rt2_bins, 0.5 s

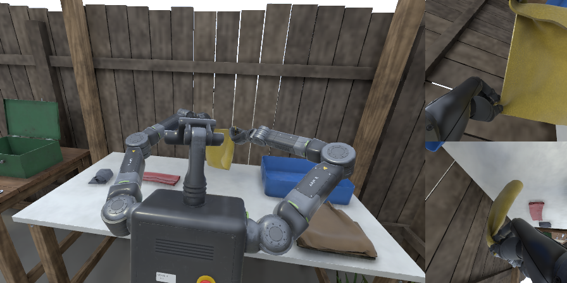R 656 -103 339, 84 43 34, 14 42 -90, 0, tips 16 46 124, 23 55 127, 3 48 124, -13 47 122, -27 49 109. L 802 85 294, 67 0 -74, -48 77 -43, 0, tips 17 -40 124, 24 -52 126, 2 -46 126, -13 -47 121, -28 -49 109. Base. Camera -367 -99 641, 93 11 -35, 13 -99 4

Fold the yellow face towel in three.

0 128 127 128 81 96 147 255 128 128 128 128 128 128 128 128 128 128 128 128 128 128 128 128 128 128 128 128 128 255 128 128 128 128 128 128 128 128 128 128 128 128 128 128 128 128 128 128
